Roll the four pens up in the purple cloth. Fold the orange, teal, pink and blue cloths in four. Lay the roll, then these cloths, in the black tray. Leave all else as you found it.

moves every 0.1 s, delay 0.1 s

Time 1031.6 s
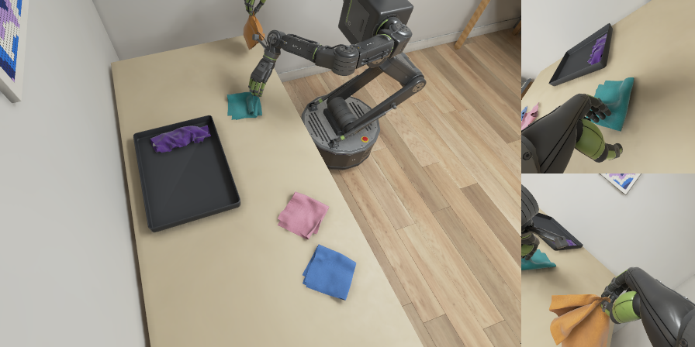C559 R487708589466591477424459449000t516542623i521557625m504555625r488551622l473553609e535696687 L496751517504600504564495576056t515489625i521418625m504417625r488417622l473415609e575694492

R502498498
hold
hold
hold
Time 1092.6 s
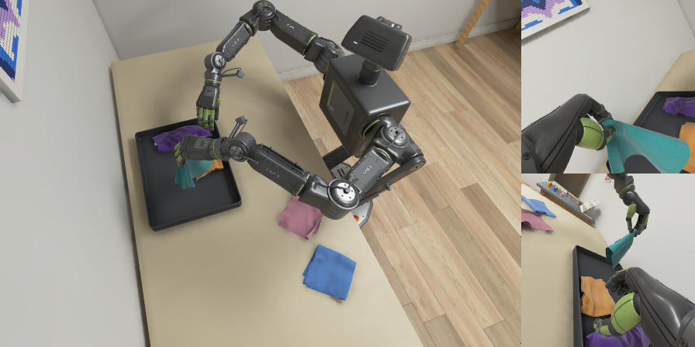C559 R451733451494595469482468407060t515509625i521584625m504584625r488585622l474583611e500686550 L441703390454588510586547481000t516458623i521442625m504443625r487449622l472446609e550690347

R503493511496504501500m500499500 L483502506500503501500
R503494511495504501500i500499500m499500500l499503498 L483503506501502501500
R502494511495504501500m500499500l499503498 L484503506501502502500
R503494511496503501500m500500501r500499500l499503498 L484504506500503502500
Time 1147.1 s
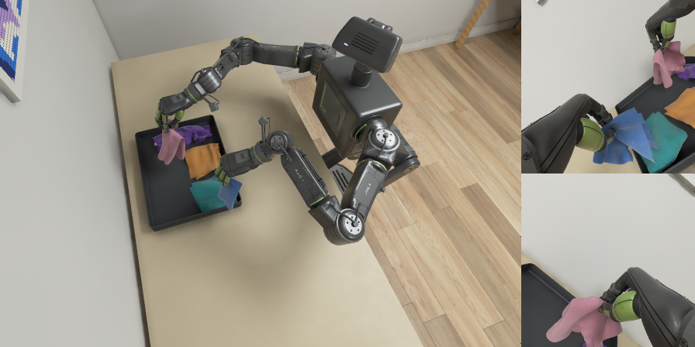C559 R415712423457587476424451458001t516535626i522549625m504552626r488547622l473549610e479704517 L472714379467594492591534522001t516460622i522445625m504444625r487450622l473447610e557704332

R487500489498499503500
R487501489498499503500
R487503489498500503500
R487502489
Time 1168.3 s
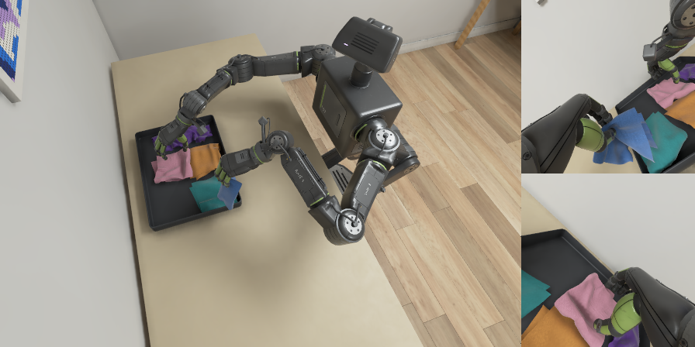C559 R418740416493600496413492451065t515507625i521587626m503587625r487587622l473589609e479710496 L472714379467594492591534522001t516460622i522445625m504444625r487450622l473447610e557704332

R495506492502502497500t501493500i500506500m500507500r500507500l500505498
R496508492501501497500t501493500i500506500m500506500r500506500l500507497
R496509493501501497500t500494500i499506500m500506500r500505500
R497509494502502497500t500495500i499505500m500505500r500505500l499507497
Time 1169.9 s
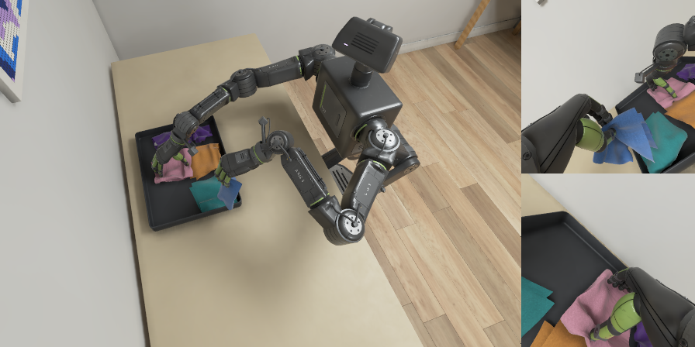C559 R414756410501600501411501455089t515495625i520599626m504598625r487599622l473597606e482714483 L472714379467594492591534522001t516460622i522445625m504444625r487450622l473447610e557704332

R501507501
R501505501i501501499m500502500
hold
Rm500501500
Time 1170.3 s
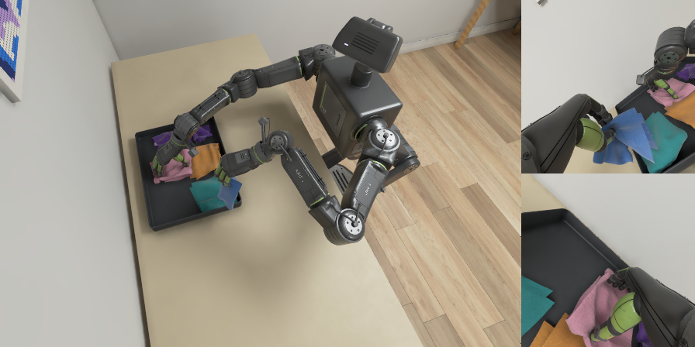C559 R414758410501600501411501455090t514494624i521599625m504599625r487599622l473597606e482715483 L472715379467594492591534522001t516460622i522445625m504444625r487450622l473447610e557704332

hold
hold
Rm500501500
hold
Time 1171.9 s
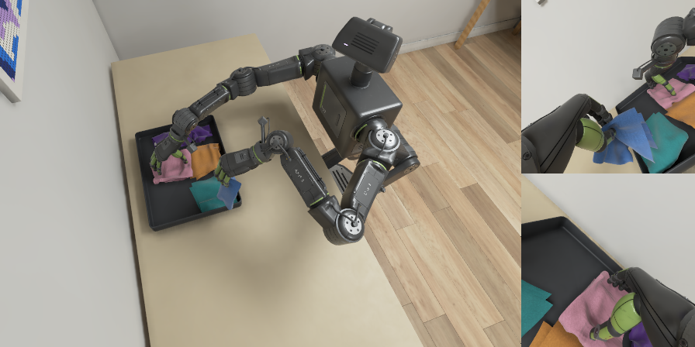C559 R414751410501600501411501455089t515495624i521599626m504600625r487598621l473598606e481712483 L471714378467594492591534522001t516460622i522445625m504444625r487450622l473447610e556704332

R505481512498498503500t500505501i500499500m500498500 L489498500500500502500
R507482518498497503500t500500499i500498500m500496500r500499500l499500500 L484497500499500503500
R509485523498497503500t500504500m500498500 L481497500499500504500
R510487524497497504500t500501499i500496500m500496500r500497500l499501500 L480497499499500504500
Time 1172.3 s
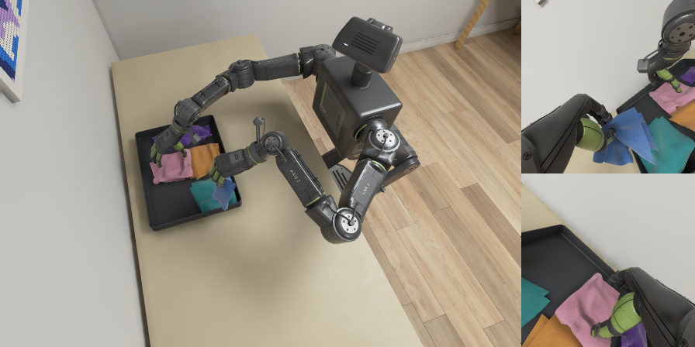C559 R416742415496600498412495452081t515500625i521596626m504596625r487596621l473594607e479710496 L465713378464593491590537522001t516460622i522445625m504444625r487450622l473447610e553705334

R511488524497497504500t500504500i500498500m500498500 L479498499499500504500
R511488524498496503500t500501500i500497500m500497500r500497500l500499500 L479498499499500504500
R511490524498496503500t500504500i500499500m500499500l500499500 L479498499499501504500
R511491524498497504500t500508500i500497500m500498500r500497500l500498501 L479498498498501504500
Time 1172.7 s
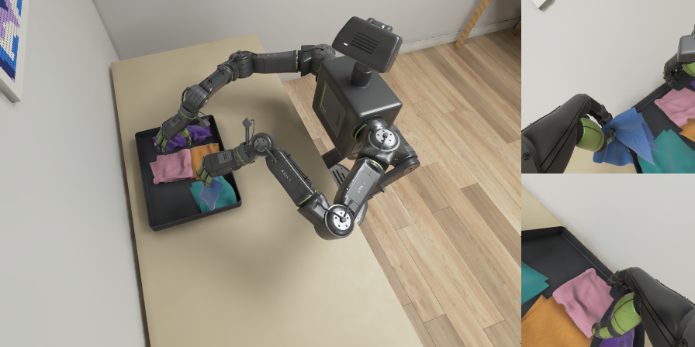C559 R420738424491599494415489449076t515503624i521593626m504593625r487594621l472594607e478712508 L456713377459591491588542521001t516460622i522445625m504444625r487450622l473447610e550706336

R511490524498497504500t500502500i500501500m500499500 L478498498498500505500
R511491524498496503500t500506500i500497500m500496500r500497500l500498501 L477499498499500505500
R512492523497496503500t500497500m500497500 L477499498499500504500e491500507
R512492522497496504500t500498500m500497500r500498500l500498501 L477499497499500504500
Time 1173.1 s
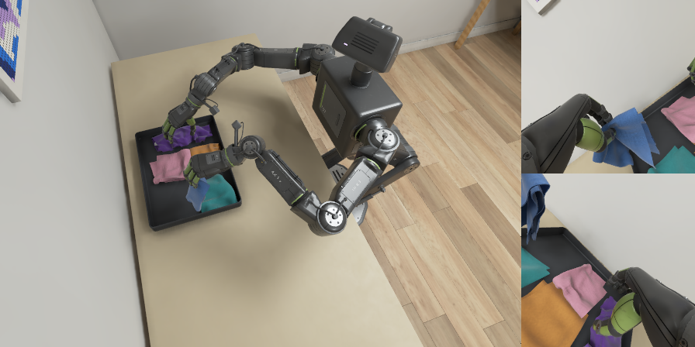C559 R424735434485598490418482445069t515507625i521592626m504591625r487591621l472592608e480713522 L446712377454588489586547520001t516460622i522445625m504444625r487450622l473447610e546707340

R511492519498496504500t500497500i500498500 L479498497499500504500
R511494518498497503500t500501500i500497500m500498500r500498500l500498501 L480500496499500504500
R511493517498497502500t500505500i500499500m500499500e508499522 L480500496499501504500
R510494516498497502500t500502500i500498500m500498500r500498500l500498500e509497523 L480501497499501504500
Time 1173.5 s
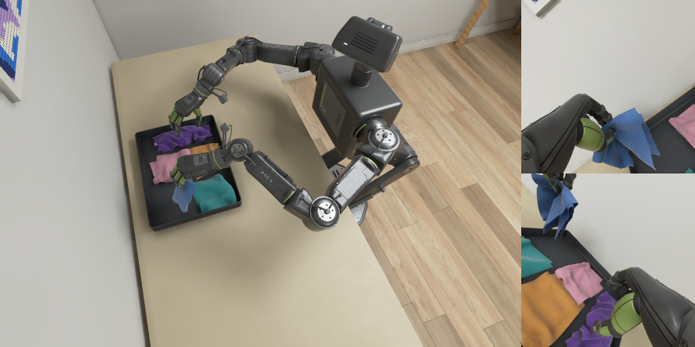C559 R429731444480597485423475441066t515506625i521587626m504588625r487588621l472590609e485714536 L435712375449585488583553519001t516460622i522445625m504444625r487450622l473447610e541708344

R510494516498497503500t500504500m500498500 L480502497500500504500
R510494516498497503500t500499500i500497500m500497500r500498500l500499500 L480502496500500503500
R510494515498496503500t500504500i500499500m500499500 L481502496499500503500
R510495515498497502500t500500499i500498500m500498500r500498500l499502499 L481502496499500503500
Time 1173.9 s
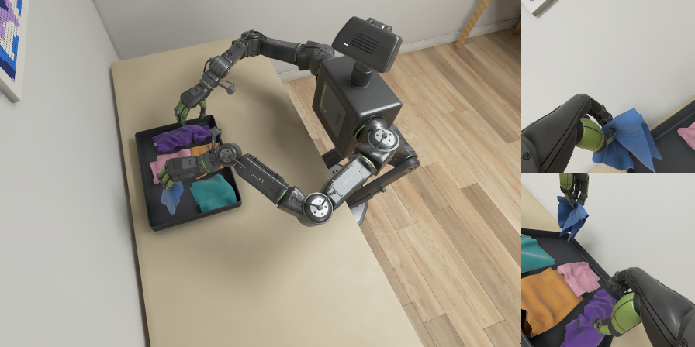C559 R433729450477595481427470439061t515510625i521586626m504586625r488587621l473585610e488713543 L426713374445583488581556518001t516460622i522445625m504444625r487450622l473447610e537709347

R510495515497497502500t500504500i500499500m500499500 L481503496499500503500
R510496514497497502500t500499500i500498500m500498500r500498500l499502499 L481503496499500504500
R511497513498497502500l499502499 L481504496499500504500
R510496512498497503500t500499500i500501500m500499500l499502498 L481504495500500503500
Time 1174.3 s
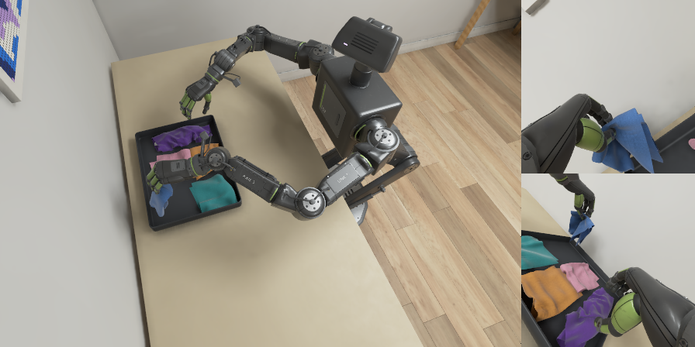C559 R437728456474594476431465437057t515512624i521584626m504584625r488585621l473583611e494713552 L417715373441580487578560517001t516460622i522445625m504444625r487450622l473447610e533710352

R510496512498497503500i500499500m500499500r500499500l499503498 L481504495500500503500e490498514
R510498511498497502500t500501500i500501500 L482504496499500503500
R509498509t500505500i500498500m500499500 L486503497
R506499506499499501500t500501500i500501500 L491503497500500502500
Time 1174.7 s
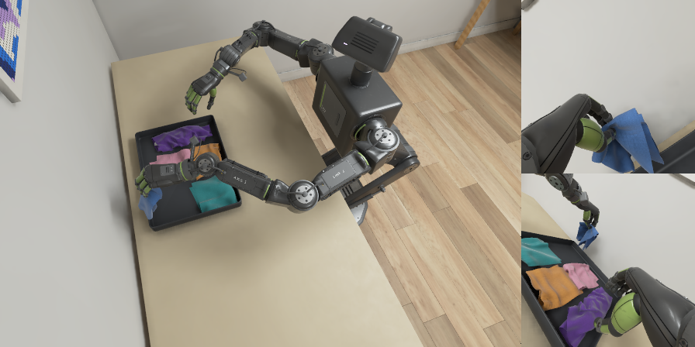C559 R440727461472592472435460435057t515511624i521584626m504583625r488583621l473585609e500713559 L408717371438578487576563516001t516460622i522445625m504444625r487450622l473447610e529710359

R504499502t500499500i500498500 L496500497
Rt500498500
hold
hold
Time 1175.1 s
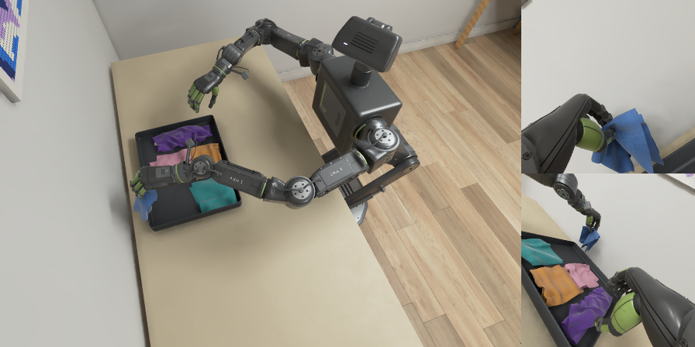C559 R442727463471591471436459435056t515512624i521583626m504583625r488583621l473585609e502712561 L405718370437577487575564516001t516460622i522445625m504444625r487450622l473447610e527710361

hold
hold
hold
R502498498
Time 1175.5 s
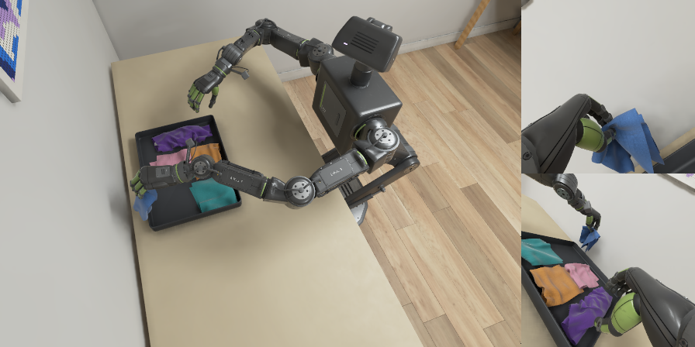C559 R442727463471591471436459435056t515512624i521582626m504583625r488583621l473585609e502712561 L405718370437576487575564516001t516460622i522445625m504444625r487450622l473447610e527710361

hold
hold
R501499500
hold
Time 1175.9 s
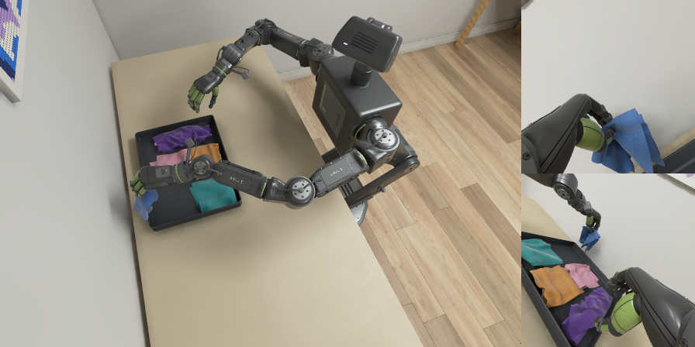C559 R442727463471591471436459435056t515512624i521582626m504583625r488583621l473585609e502712561 L405718370437577487575564516001t516460622i522445625m504444625r487450622l473447610e527710361

hold
hold
hold
hold
L500500501500499500500
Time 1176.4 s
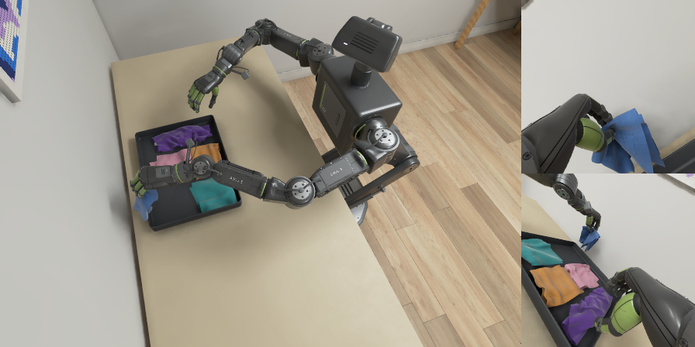C559 R442727463471591471436459435056t515512624i521582626m504583625r488583621l473585609e502712561 L405718370437577487575564516001t516460622i522445625m504444625r487450622l473447610e527710361

L499502503500498499500
L498504505500496499500
L498506506500495499500
L498507508501495499500
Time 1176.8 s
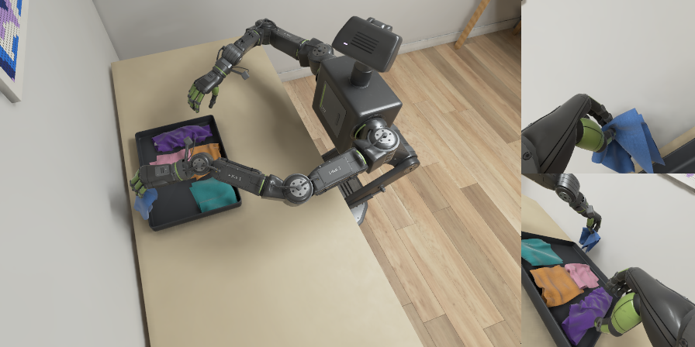C559 R442727463471591471436459435056t515512624i521582626m504583625r488583621l473585609e502712561 L404719372438577484575564519001t516460622i522445625m504444625r487450622l473447610e526710363

L499507507501495499500
L499508506500495499500
L499508505500496499500
L499509504500497499500
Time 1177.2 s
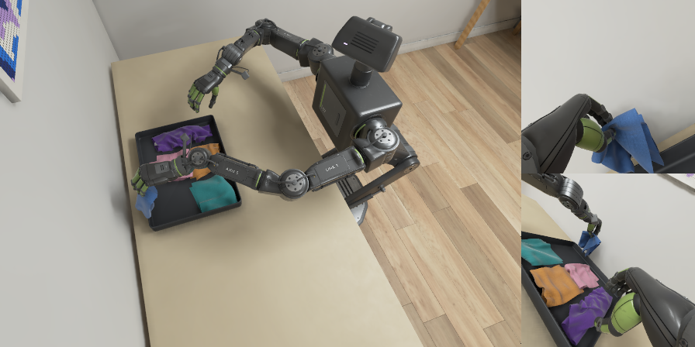C559 R442727463471591471436459435056t515512624i521582626m504583625r488583621l473585609e502712561 L403724375441579480574562525001t516460622i522445625m504444625r487450622l473447610e523712370

L500510503500497500500
L501510503500498500500
L501509502500498500500
L501509502
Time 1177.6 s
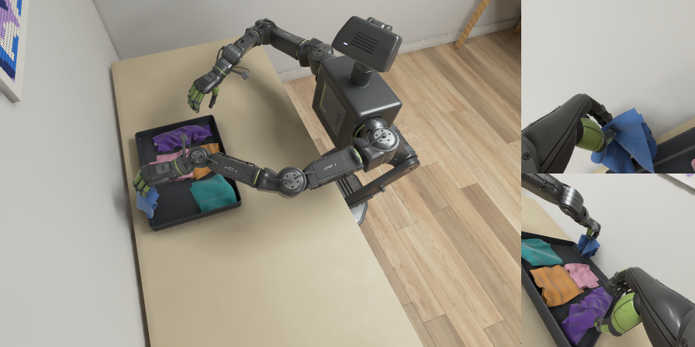C559 R442727463471591471436459435056t515512624i521582626m504583625r488583621l473585609e502712561 L402728376442579478574562528001t516460622i522445625m504444625r487450622l473447610e522713372

L501510502500499500500
L503510501500499500500
L504509500
L506507497500500501500
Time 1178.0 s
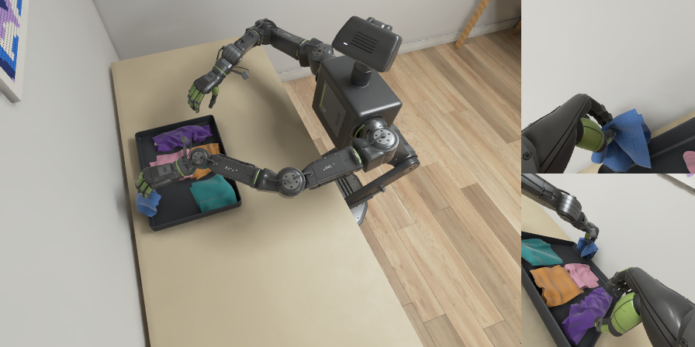C559 R442727463471591471436459435056t515512624i521582626m504583625r488583621l473585609e502712561 L402733377443579477573562529001t516460622i522445625m504444625r487450622l473447610e522716373

L509505495499500502500
L511504495499500503500
L511503495499500503500e507506487
L511504496499500503500e506505488
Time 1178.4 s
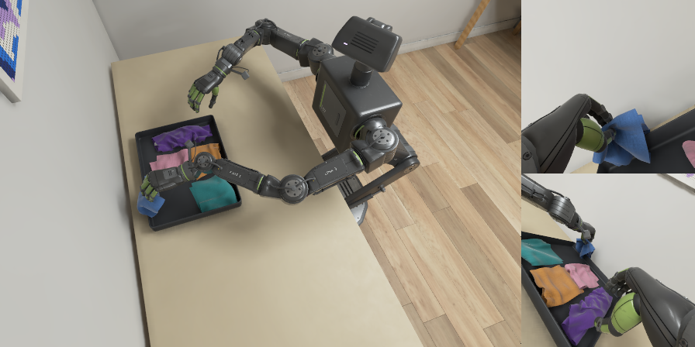C559 R442727463471591471436459435056t515512624i521582626m504583625r488583621l473585609e502712561 L406735375440577476571564528001t516460622i522445625m504444625r487450622l473447610e524720369

L511503497499500503500
L512503498499500502500
L512503498499500502500
L512503499499501503500
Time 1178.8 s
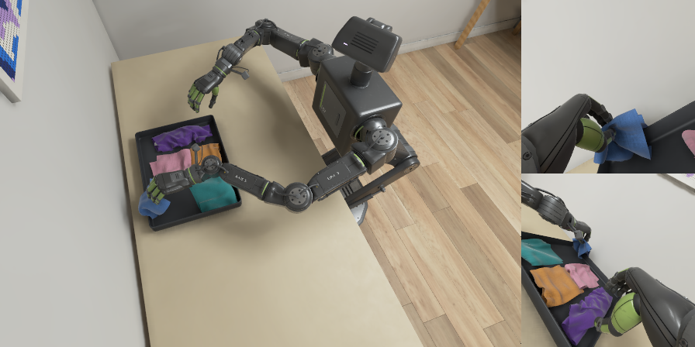C559 R442727463471591471436459435056t515512624i521582626m504583625r488583621l473585609e502712561 L410737374438574475569567527001t516460622i522445625m504444625r487450622l473447610e528722363

L512502499499501503500
L512502500499501502500
L511502501499501502500
L511504502500501503500
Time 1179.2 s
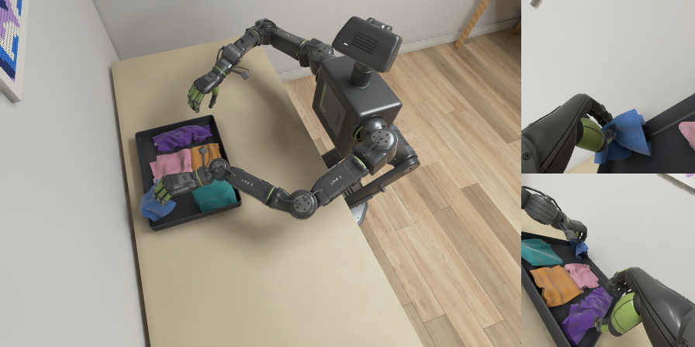C559 R442727463471591471436459435056t515512624i521582626m504583625r488583621l473585609e502712561 L415739374434571475567570525001t516460622i522445625m504444625r487450622l473447610e532726359

L511504502
L511504502499500502500
L511504502
L511505503499501502500
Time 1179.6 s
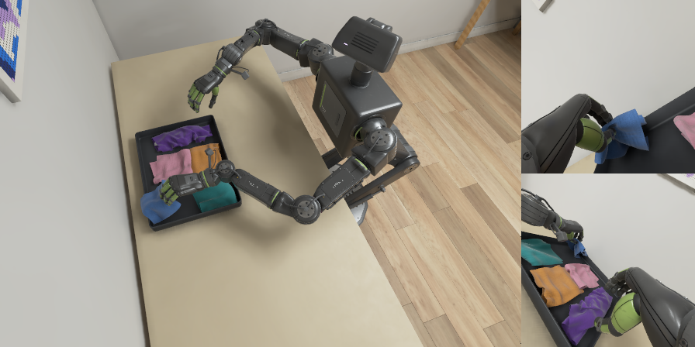C559 R442727463471591471436459435056t515512624i521582626m504583625r488583621l473585609e502712561 L419741375432569475564573524001t516460622i522445625m504444625r487450622l473447610e535729356

L510504503
L508503502
L506502501500501501500e502500497
L504501500
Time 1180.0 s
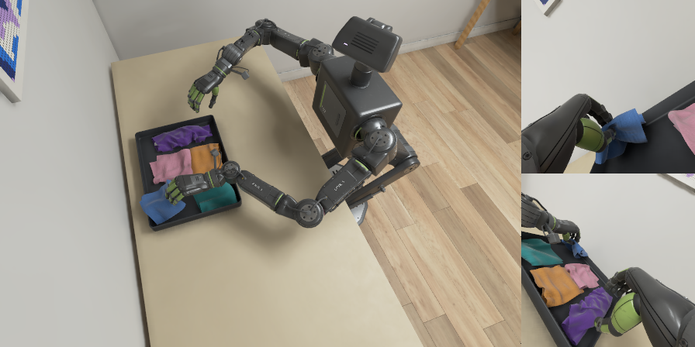C559 R442727463471591471436459435056t515512624i521582626m504583625r488583621l473585609e502712561 L423743377430567475563574523001t516460622i522445625m504444625r487450622l473447610e538732354

hold
hold
hold
L503499500
L505500501
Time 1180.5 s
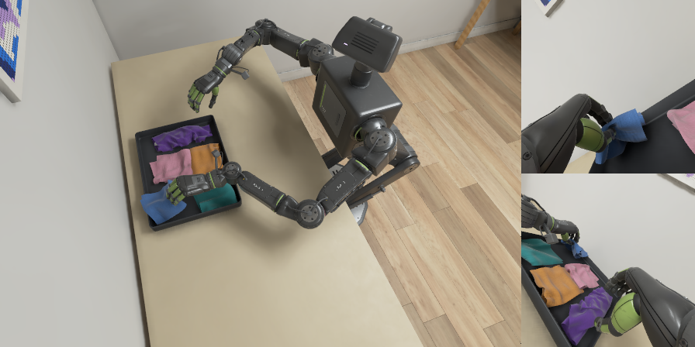C559 R442727463471591471436459435056t515512624i521582626m504583625r488583621l473585609e502712561 L423743377430567475563574523001t516460622i522445625m504444625r487450622l473447610e538732353

L507501502
L508502502
L508503502500500499500
L508503502
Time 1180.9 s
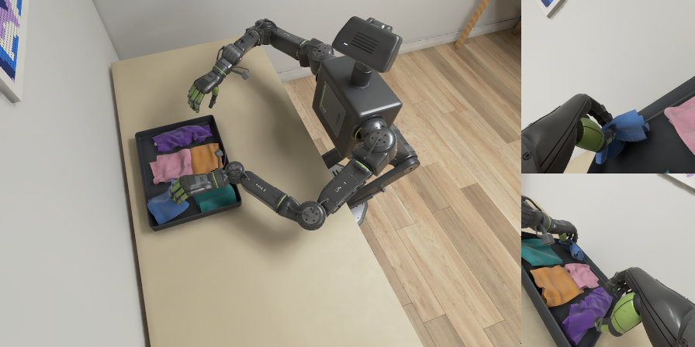C559 R442727463471591471436459435056t515512624i521582626m504583625r488583621l473585609e502712561 L426744377430567475563574523001t516460622i522445625m504444625r487450622l473447610e540733353

L508503503
L508504502501499499500
L508504502501500498500
L508504502501500498500
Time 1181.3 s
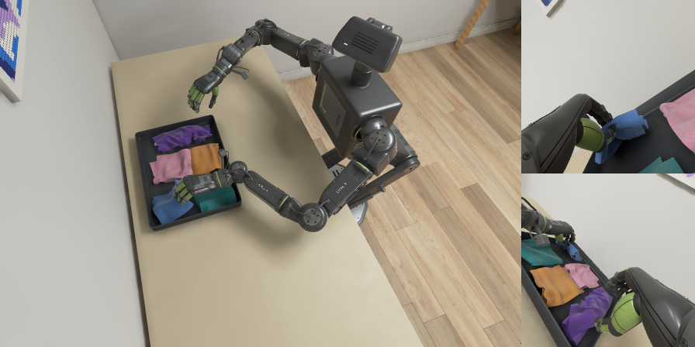C559 R442727463471591471436459435056t515512624i521582626m504583625r488583621l473585609e502712561 L429746379432569475564573524001t516460622i522445625m504444625r487450622l473447610e541734352

L507504502501500498500
L506505502501500497500
L505505502501500497500
L505506502501500497500
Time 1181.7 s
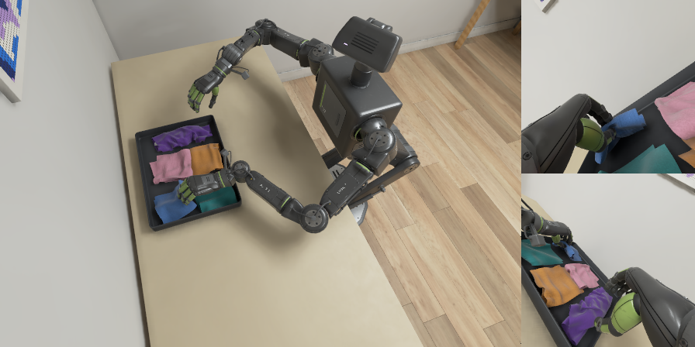C559 R442727463471591471436459435056t515512624i521582626m504583625r488583621l473585609e502712561 L431749380434572476567570524001t516460622i522445625m504444625r487450622l473447610e542735351

L505506502502500496500
L504506501502500495500
L503506501502500495500e498495499
L503506501502500496500
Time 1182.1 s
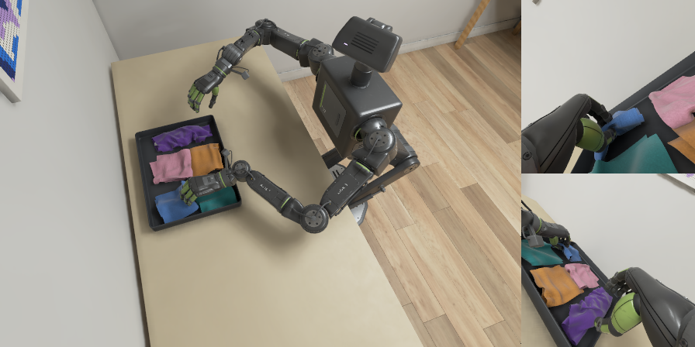C559 R442727463471591471436459435056t515512624i521582626m504583625r488583621l473585609e502712561 L433752381439576478572565526001t516460622i522445625m504444625r487450622l473447610e542735351

L502505500501500496500
L501504500501500497500
L501501500501500498500
hold
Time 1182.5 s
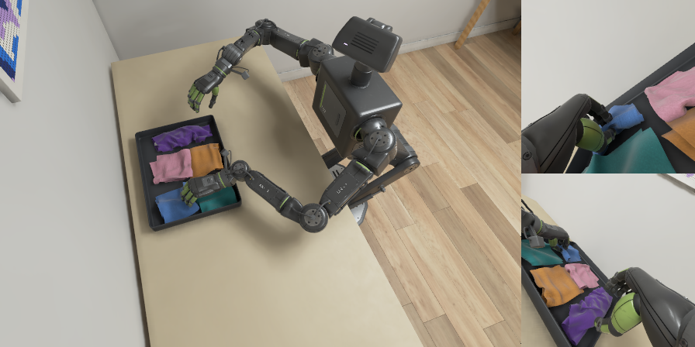C559 R442727463471591471436459435056t515512624i521582626m504583625r488583621l473585609e502712561 L433755381443580479575560527001t516460622i522445625m504444625r487450622l473447610e542734351

hold
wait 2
L500499499t501489496
L499499499
L498498499
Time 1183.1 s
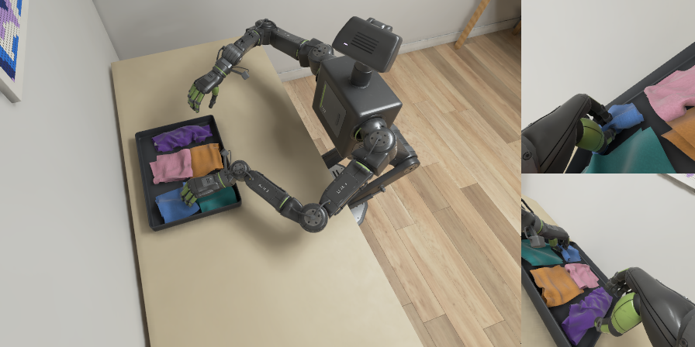C559 R442727463471591471436459435056t515512624i521582626m504583625r488583621l473585609e502712561 L433755381444580479575560527001t516460622i522445625m504444625r487450622l473447610e542734351

L498497498t500493498i499506498m500503499r500498500l500498500
L499497498501500499500t499502501i499498500m500497500r500492500l500495500
L500496499501500498500t499508502i499494500m500494500r501491499l500492500
L501496500501500497500t499509502i500492500m500493500r500490500l500493500
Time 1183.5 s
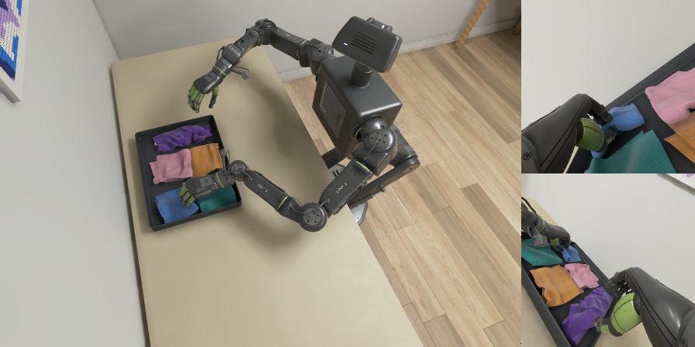C559 R442727463471591471436459435056t515512624i521582626m504583625r488583621l473585609e502712561 L432755380445581480576559528003t516462623i521444625m504442625r487445622l473444610e541733351

L502495500502500495500t500513501i500489500m500491500r500489500l500490500
L504494500503500493500t500506500i500494500m500495500r500493500l500493500
L505492501503500492500t500507500i500493500m500493500r500491500l500492500
L505491501503500491500l500493500
